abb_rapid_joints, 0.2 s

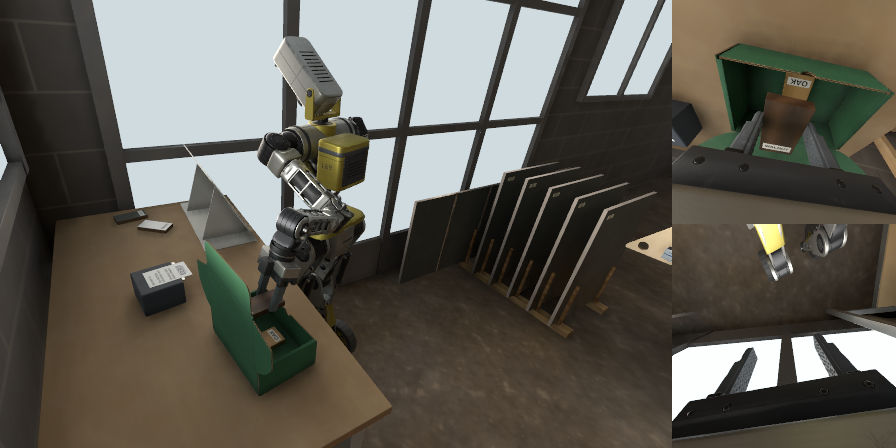R joints 52 54 -65 133 75 -100 85, 290 -182 89, -8 2 -100, 20 98 1, 79. L joints -61 -5 116 95 69 -96 -24, -274 539 132, 8 31 -95, -97 23 -1, 55. Torso joints 452. Base. Camera -804 997 736, 52 -70 -48, -77 -63 8
T_ROB_R: MoveAbsJ [52.1,54.3,-64.7,133.5,74.8,-99.5,85.1], vmax, fine, tool0;
T_ROB_R: g_MoveTo 79.4;
T_ROB_L: MoveAbsJ [-60.5,-4.6,116.4,94.8,68.8,-96.4,-24.0], vmax, fine, tool0;
T_ROB_L: g_MoveTo 55.0;
Set_torso [451.6];
Set_base [0.0,0.0,0.0];

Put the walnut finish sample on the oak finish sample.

T_ROB_R: MoveAbsJ [52.1,54.4,-64.7,133.4,74.8,-99.5,85.1], vmax, fine, tool0;
T_ROB_L: MoveAbsJ [-59.7,-3.0,115.6,90.0,66.3,-92.4,-25.1], vmax, fine, tool0;
T_ROB_L: g_MoveTo 45.0;
Set_base [-0.2,0.0,0.0];
